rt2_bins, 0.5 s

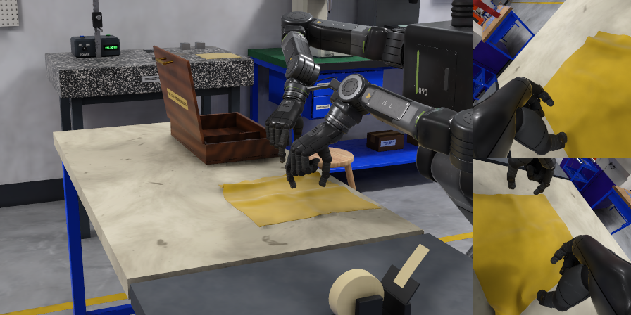R 400 -137 67, -3 5 -100, 82 57 1, 33, tips 15 14 125, 15 80 126, 6 43 74, -10 41 66, -21 39 59. L 456 76 68, -1 1 -100, -98 22 1, 32, tips 15 -14 124, 15 -79 125, 7 -44 74, -9 -40 66, -21 -39 60. Base. Camera 1103 1321 535, -34 -90 -28, -93 36 0

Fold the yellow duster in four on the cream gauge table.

0 144 125 128 129 131 60 167 128 128 128 128 128 128 128 128 128 128 128 128 128 128 128 119 137 121 126 128 165 168 128 128 128 128 128 128 128 128 128 128 128 128 128 128 128 128 128 128
